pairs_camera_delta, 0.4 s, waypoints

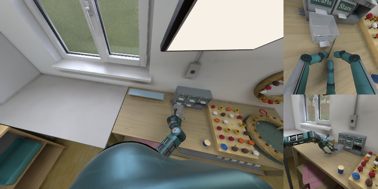R 290 201 782, 56 8 82, 65 58 -49, 19, tips 0 -18 152, 16 9 153, -16 9 152. Base. Camera 772, 0 -62 -78

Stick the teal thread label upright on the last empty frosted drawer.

position x=-2 y=-12 z=+10 rotation rx=+2.0 ry=-2.6 rz=-2.5 grip=+1 thumb thumb_x=+0 thumb_y=+0 thumb_z=+0 index index_x=+1 index_y=+0 index_z=+0 middle middle_x=+0 middle_y=+1 middle_z=+0 | base forward=+0 left=+0 turn_left=+0.0
